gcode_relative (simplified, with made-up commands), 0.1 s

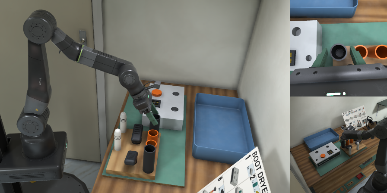R 585 -101 941, 51 -10 -85, -19 -98 0, 59. Base. Camera 394 -1035 1673, 13 82 -55, 99 -12 5

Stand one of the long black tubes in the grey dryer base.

G91 G1 X0.7 Y-0.3 Z-2.1
